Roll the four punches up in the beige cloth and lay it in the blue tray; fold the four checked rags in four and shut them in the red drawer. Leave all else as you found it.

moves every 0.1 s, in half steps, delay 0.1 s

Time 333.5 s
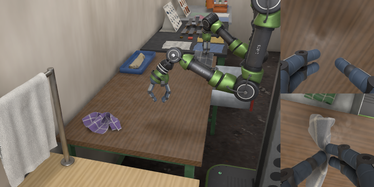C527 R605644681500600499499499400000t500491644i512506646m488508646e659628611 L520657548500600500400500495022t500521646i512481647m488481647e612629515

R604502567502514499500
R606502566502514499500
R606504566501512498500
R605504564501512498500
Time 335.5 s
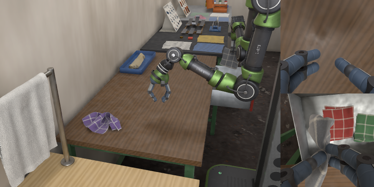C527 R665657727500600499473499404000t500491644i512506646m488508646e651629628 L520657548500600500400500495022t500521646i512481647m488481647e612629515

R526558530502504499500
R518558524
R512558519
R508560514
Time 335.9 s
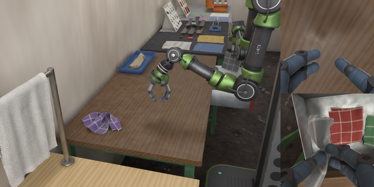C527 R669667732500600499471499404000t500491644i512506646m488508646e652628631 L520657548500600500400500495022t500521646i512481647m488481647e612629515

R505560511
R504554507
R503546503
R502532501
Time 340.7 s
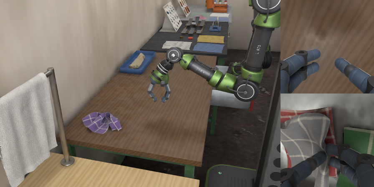C527 R658713696510594534473535410000t500491644i512506646m488508646e652624587 L520657548500600500400500495022t500521646i512481647m488481647e612629515

hold
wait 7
Rt500502499i500500499m500499499
Rt500493500i500509500m500507500
Rt500488502i500514501m500512501
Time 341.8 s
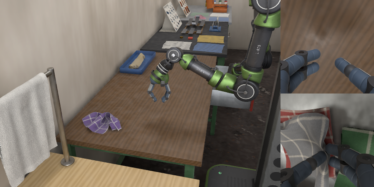C527 R658714696510593534473536411000t500491644i512506646m488508646e652624587 L520657548500600500400500495022t500521646i512481647m488481647e612629515

Rt500487502i500514501m500513501
Rt500492501m500508501
Ri500504500
hold
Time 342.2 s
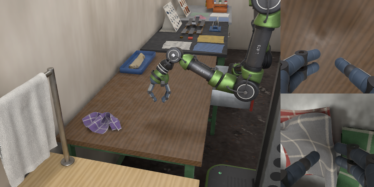C527 R658714696510593534473536411024t500479646i512520647m488520647e652624587 L520657548500600500400500495022t500521646i512481647m488481647e612629515

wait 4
R501496496496502501500
R500490492494502502500
R498480488489500503500
R497472484487500504500
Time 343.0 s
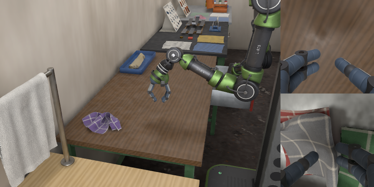C527 R658713695510594533473535410026t500478645i512521646m488521647e652624587 L520657548500600500400500495022t500521646i512481647m488481647e612629515

R496460487483500505500
R497452490481500506500
R499444498481498506500
R501436504481496508500
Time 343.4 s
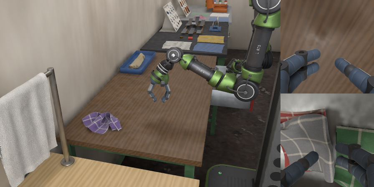C527 R657708693509596526472527408026t500478645i512521646m488521647e652623585 L520657548500600500400500495022t500521646i512481647m488481647e612629515

R503428511481496508500
R505418517481496506500
R508408525481496506500
R509398531481496506500
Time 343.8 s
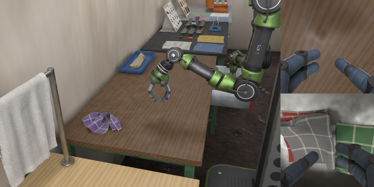C527 R657698694505599516472517406026t500478645i512521646m488521647e650623586 L520657548500600500400500495022t500521646i512481647m488481647e612629515

R512390538479496506500
R513386544479496506500
R515394542483498505500
R513410536487498504500
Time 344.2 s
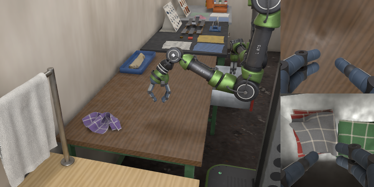C527 R659683699502600506473506404026t500478645i512521646m488521647e649626593 L520657548500600500400500495022t500521646i512481647m488481647e612629515

R509440522
R506466513
hold
hold
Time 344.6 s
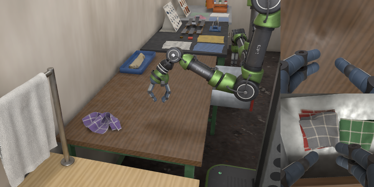C527 R660671704500600500474500403026t500478645i512521646m488521647e649628602 L520657548500600500400500495022t500521646i512481647m488481647e612629515

hold
hold
R482490503500494500500t500496500i500504500m500504499 L501498502t500504500i500496500m500496500
R459480510500488500500t500493500i500507500m500507499 Lt500506500i500494500m500494500
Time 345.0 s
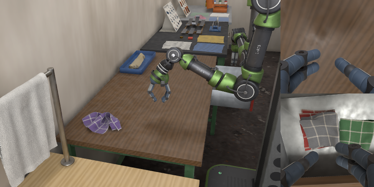C527 R660671704500600500474500403027t500477645i512521646m488521647e649628602 L520657548500600500400500495023t500521646i512480647m488480647e612629515

R426466516500478500500m500507500 L498496507500502500500t500505500
R399456520500472500500 L496496507
R382452519500466500500 L495496510500504500500
R375454515499464502500 L495496512500504500500
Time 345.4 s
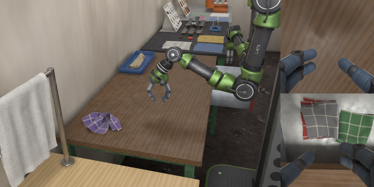C527 R649666707501600500485500401039t500471645i512527647m488527647e651628604 L519657549500600500400500496033t500526646i512475647m488475647e612629516

R377460508499464502500 L495496512500504500500
R382468502499464502500 L495496512500504500500
R384476491501466502500 L495496512
R387480480501468502500 L495496510500504500500
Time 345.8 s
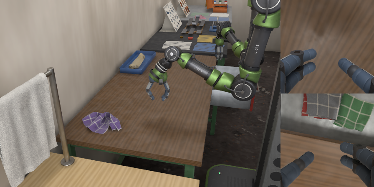C527 R630660708501600500504500400040t500471645i512528647m488528647e652629610 L518657551500600500400500498034t500526646i512475647m488475647e610629517

R387484463501470502500 L495496510
R385486451499470502500 L497496509500504500500
R384490435499470502500 L497496509
R383490425499470502500 L495496510
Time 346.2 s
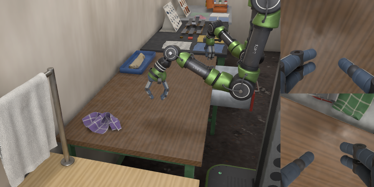C527 R613658703501600500520500402040t500471645i512528647m488528647e653629613 L517656553500600500400500500034t500526646i512475647m488475647e609628517

R384492414501468502500 L495496510500502500500
R386492407500468500500 L495498510500504500500
R386494401498468501500 L495498512
R390494398498470501500 L495498512
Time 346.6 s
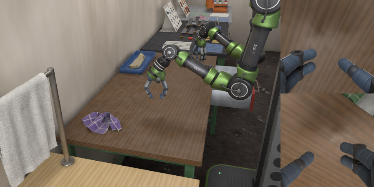C527 R595657691501600500536500407040t500471645i512528647m488528647e655629613 L516656554500600500400500501034t500526646i512475647m488475647e607628518

R392494397499470502500 L495496512501504502500
R394494398499470502500 L493496512
R398494399499470502500 L494496514500504500500
R402494402499472504500 L493496517500504500500
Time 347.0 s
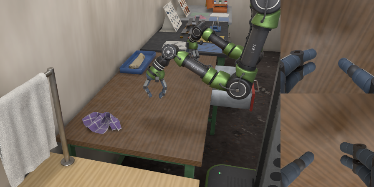C527 R578656676501600500550500413040t500471645i512528647m488528647e655629615 L515656556500600500400500503034t500526646i512475647m488475647e606628519

R403494402500474506500 L493498517500506500500
R406494403502474506500 L491498519
R409496400502474506500 L491498519502506499500
R411496397502474506500 L492496521502506499500
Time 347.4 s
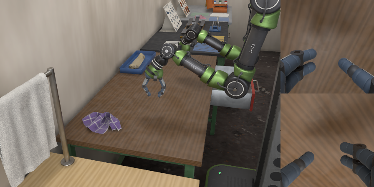C527 R561656659498600501563502423040t500471645i512528647m488528647e650629618 L514655560500600500400500506034t500526646i512475647m488475647e603628521

R412496395502476508500 L490496522500506500500
R414496394500476508500 L488496522500506500500
R415496392502476508500 L489496524500506500500
R418496393502476506500 L489496524500506500500
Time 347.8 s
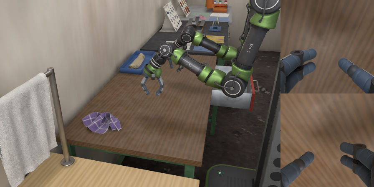C527 R549655645495600502571505430040t500471645i512528647m488528647e646629619 L512655563500600500400500509034t500526646i512475647m488475647e601627522

R429496404502478506500 L490496522501506502500
R445496423499482504500 L493498517
R468498449499488504500 L495498512
R483498472 L500498506500502500500
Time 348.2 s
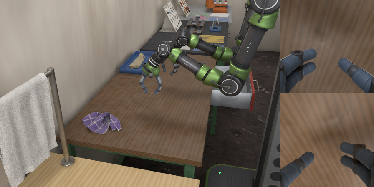C527 R538655631493600503579508439040t500471645i512528647m488528647e638628618 L510655566500600500401500512034t500526646i512475647m488475647e599626524

L501498502
hold
hold
hold
R502498499 B500502500
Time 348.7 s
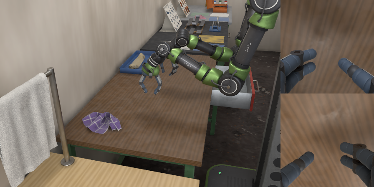C527 R537655629492600502580508440040t500471645i512528647m488528647e637628618 L510655567500600500401500512034t500526646i512475647m488475647e599626524

B500510500
B500521500
B501532499
B501542499
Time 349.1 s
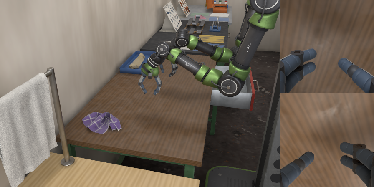C527 R536655625492600502580508440040t500471645i512528647m488528647e636628615 L509655563500600499401500512034t500526646i512475647m488475647e598626520

B501551499
B501559499
B502564499
B502567499
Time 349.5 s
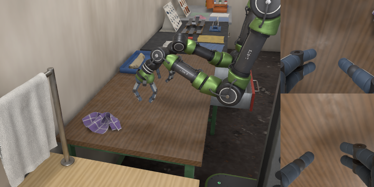C527 R529655604492600502579508440040t500471645i512528647m488528647e630628596 L502655541500600500401500513034t500526646i512475647m488475647e591626502

B502568499
B501569499
B501567499
B501562499
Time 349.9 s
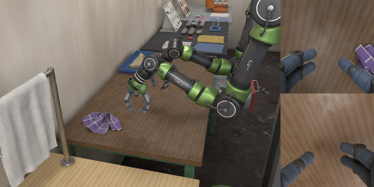C527 R519655574492600502579508439040t500471645i512528647m488528647e620628563 L492655512500600500401500513034t500526646i512475647m488475647e580626469

B502555499
B501548499
B501539499
R504500505 B500528500
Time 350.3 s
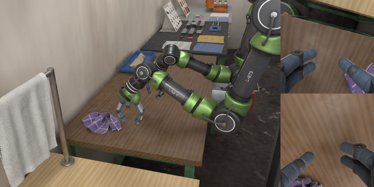C527 R513655557492600503579508439040t500471645i512528647m488528647e614628547 L486655494500600500401500513034t500526646i512475647m488475647e575626453

B501517500
hold
hold
B500496500
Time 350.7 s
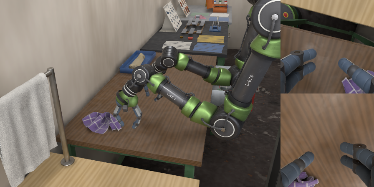C527 R512655551492600503579508439040t500471645i512528647m488528647e612628540 L484655489500600500401500513034t500526646i512475647m488475647e572626446

B500490499
B500489500
hold
hold
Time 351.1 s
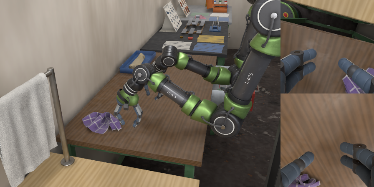C527 R512655555492600502579508439040t500471645i512528647m488528647e613628542 L485655492500600500401500513034t500526646i512475647m488475647e573626449

hold
hold
hold
hold
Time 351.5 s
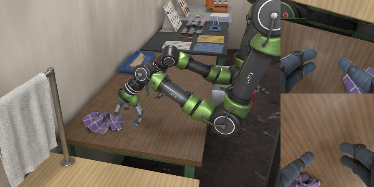C527 R513655554492600503579508439040t500471645i512528647m488528647e613628543 L485655492500600500401500513034t500526646i512475647m488475647e573626449

hold
hold
hold
hold
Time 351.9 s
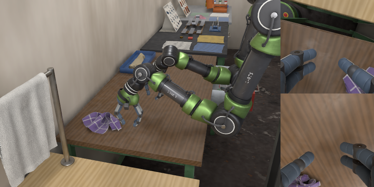C527 R513655555492600502579508439040t500471645i512528647m488528647e613628543 L485655492500600500401500513034t500526646i512475647m488475647e573626449

hold
hold
hold
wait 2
B500498500
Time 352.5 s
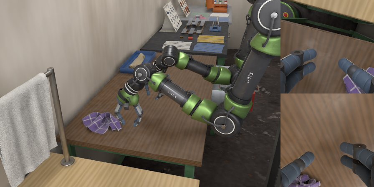C527 R513655555492600502579508439040t500471645i512528647m488528647e613628543 L485655492500600500401500513034t500526646i512475647m488475647e573626449

B500496500
B500494500
B500495500
R503502501 L503500501 B500501500
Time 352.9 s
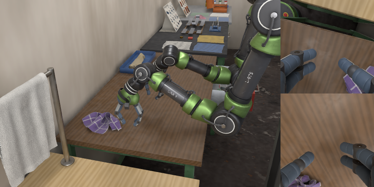C527 R513655556492600503579508439040t500471645i512528647m488528647e613628544 L485655494500600500401500513034t500526646i512475647m488475647e574626450

R502512499e498512501 L502512499e498512501
R500528494e498530501 L500530494e498530501
R500548494e498546501 L500550494e500546500
R502562499e500556500 L502562499e500556500
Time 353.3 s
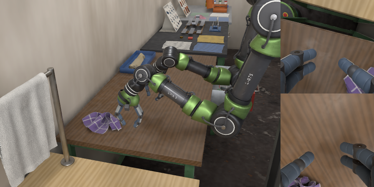C527 R513657555492600503579508439040t500471645i512528647m488528647e613629544 L485657493500600500401500513034t500526646i512475647m488475647e574628450

R503568503e502558499 L503566503e500558500
R503562503e500558500 L503562503e500558500
R502548499e496558499 L502548499e496558501
hold
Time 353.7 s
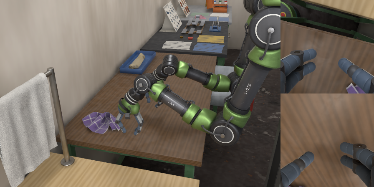C527 R513667556492600502579508439040t500471645i512528647m488528647e614638544 L485667494500600500401500513034t500526646i512475647m488475647e574636450

R501512497
hold
hold
hold
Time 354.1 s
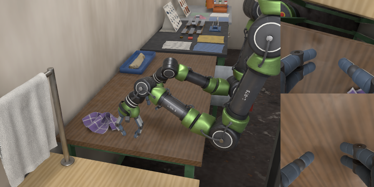C527 R513670555492600502579508439040t500471645i512528647m488528647e613643544 L485670493500600500401500513034t500526646i512475647m488475647e573641450

R496500495500508500500t500505500i500495500m500495500 L499498490
R488498489498516501500 L493496479500498500500
R476498478499528503500i500495500m500495500 L486492462500496500500
R468498470497538503500i500498500 L481490452500494500500
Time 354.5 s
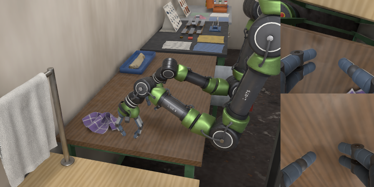C527 R512670555492600502576508436032t500475645i512524647m488524647e612643544 L485670492500600500401500513034t500526646i512475647m488475647e573641450

R460498466497544503500t500505499i500496499m500495499 L476490443500492500500
R459498463497546503500t500502500i500499500m500498500 L475490441500490500500
R457498463497548503500t500505499i500496499m500496499 L474490443500490500500
R457498463497548503500t500499500i500501500m500501500 L477488446500492500500
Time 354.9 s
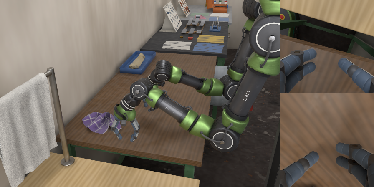C527 R506670550491600503560508420026t500478645i512521646m488520646e605642542 L481668483500600500400500509034t500526646i512475647m488475647e572641448

R457498463496550501500 L478488450500492500500
R457498463496550501500i500502501 L479488452500492500500
R456498461497548503500t500499501 L480490456500492500500
R455498462495548504500 L481492460500492500500
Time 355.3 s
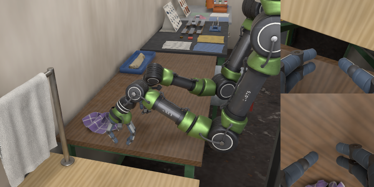C527 R499670544491600503537506407027t500477645i512522646m488521646e595638539 L477667476500600500400500504034t500526646i512475647m488475647e571641447

R455498462495548504500 L482492464
R455500464495548506500 L484492467498494501500
R455502464495548506500 L484490469498494501500
R455504464495548506500 L483492472
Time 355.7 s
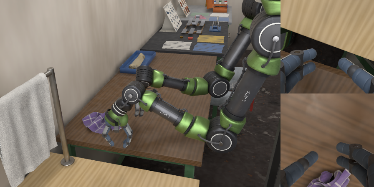C527 R492670538489599503513505401028t500477646i512522647m488521646e584634536 L474666470501600500400501501034t500526646i512475647m488475647e569640446

R455506462494548506500 L483492474501496502500
R455508462494548506500 L484492476501496502500
R455508462494548506500 L487492477500494500500
R453508462494548506500 L487492479
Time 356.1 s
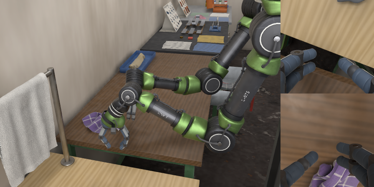C527 R483671532487599504484501401028t500477646i512522647m488521646e572626531 L471665466500600500400500498034t500526646i512475647m488475647e566640445

R453510464495548506500 L488492481500494500500
R455510464495548506500 L489492485
R461510470495542506500 L490494488
R469506476495534506500 L494496494500498500500
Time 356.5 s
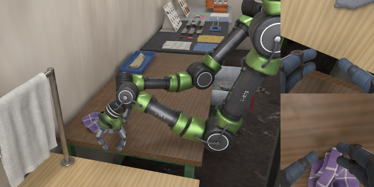C527 R477673527485599505463499407028t500477646i512522647m488521646e564619529 L469664463500600500400500496034t500526646i512475647m488475647e565639445

R483504484
R491500492499512503500
hold
hold
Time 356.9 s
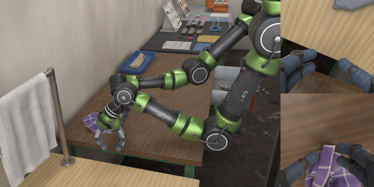C527 R473674524484599505452497412028t500477646i512522647m488521646e558613527 L468664462500600500400500495034t500526646i512475647m488475647e564639445

R503498501
L502498499
R503500501
R499508503
R494516502500502500500
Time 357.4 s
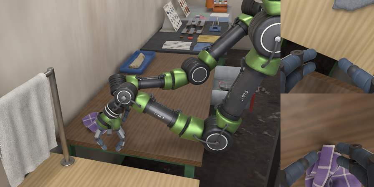C527 R473674524484598505452497413028t500477646i512522647m488521646e558613527 L468664462500600500400500495034t500526646i512475647m488475647e564639445

R488528502498504501500
R486534502498506501500
R488536502498506501500 L503498501
R490530503498506501500
